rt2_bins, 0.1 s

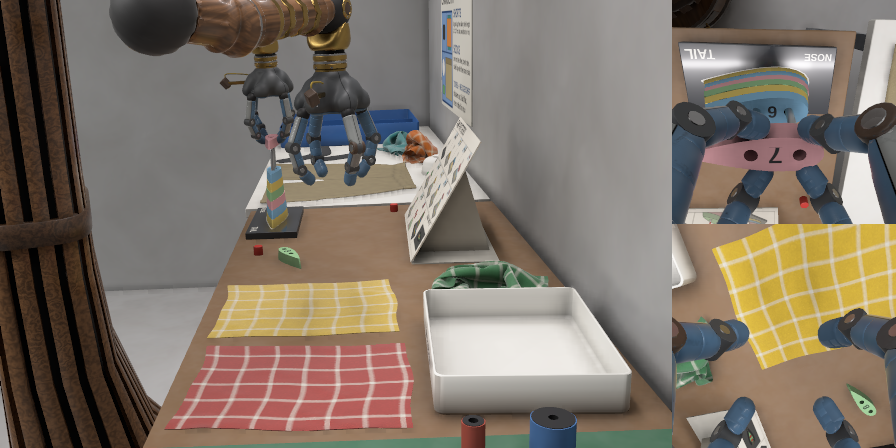R 420 -331 259, 0 0 -100, -17 99 0, 85, tips 0 -52 179, 51 0 179, 0 52 179, -52 0 179. L 464 340 237, 3 6 -100, -46 88 4, 39, tips 0 29 177, 31 2 177, -2 -29 178, -30 -1 177. Base. Camera 3 -1629 522, 29 92 -26, 95 -31 -4

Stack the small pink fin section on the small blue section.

0 128 128 128 128 128 128 144 128 128 128 128 128 128 128 128 128 128 128 128 128 128 126 128 128 128 224 128 128 128 128 128 128 128 128 128 128 128 128 128 128 128
